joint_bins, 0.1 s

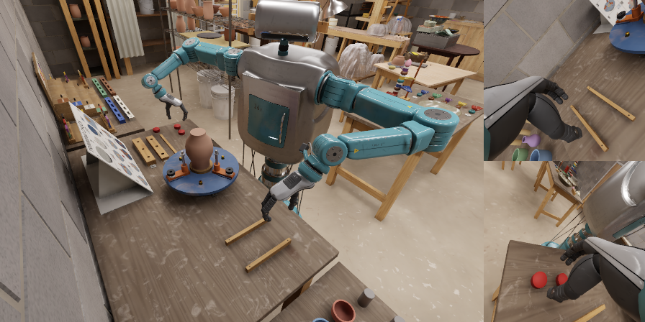R joints 88 99 -104 95 116 -92 -137, 229 -514 78, 0 0 -100, -61 79 0, 62, tips 15 8 125, 24 85 125, 7 86 126. L joints 110 76 -108 120 73 -49 28, 477 300 173, 0 -1 -100, -92 39 0, 64, tips 15 -7 124, 24 -86 126, 6 -86 126. Torso joints 291. Base. Camera 910 509 706, -61 -50 -61, -65 76 3

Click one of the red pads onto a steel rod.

127 128 127 126 128 129 126 165 128 128 128 128 128 128 128 128 128 128 128 128 128 128 128 128 170 128 128 128 128 128 128 128 128 128 128 128 128 128
